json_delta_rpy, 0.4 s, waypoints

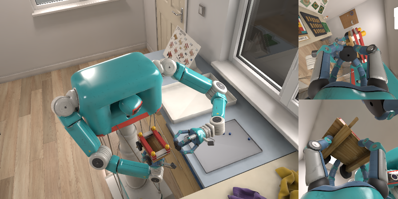R 384 -1 363, 0 0 100, -100 0 0, 93, tips 0 -53 123, 39 0 123, 0 53 123, -41 0 124. L 427 99 363, 0 -100 0, 39 0 92, 38, tips 0 25 122, 25 0 122, 0 -26 122, -26 0 122. Base. Camera 919 -254 1203, -66 31 -68, 48 88 -6

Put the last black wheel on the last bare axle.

{"right": {"position": {"x": -0.5, "y": 0.4, "z": 0.6}, "grip": 0.62, "thumb": {"thumb_x": 0.0, "thumb_y": 42.0, "thumb_z": -10.1}, "index": {"index_x": -49.0, "index_y": 3.0, "index_z": -29.0}, "middle": {"middle_x": 0.0, "middle_y": -55.0, "middle_z": -20.0}, "ring": {"ring_x": 49.0, "ring_y": 3.0, "ring_z": -29.0}}, "left": {"position": {"x": -0.2, "y": -8.5, "z": 0.7}, "rotation": {"roll": -0.3, "pitch": -0.2, "yaw": 0.1}, "grip": 0.18, "thumb": {"thumb_x": 0.0, "thumb_y": -11.5, "thumb_z": -4.4}, "index": {"index_x": -17.9, "index_y": 0.0, "index_z": -7.1}, "middle": {"middle_x": 0.0, "middle_y": 18.9, "middle_z": -8.0}, "ring": {"ring_x": 17.0, "ring_y": 0.0, "ring_z": -7.0}}, "base": {"forward": 0.0, "left": 0.1, "turn_left": 0.0}}
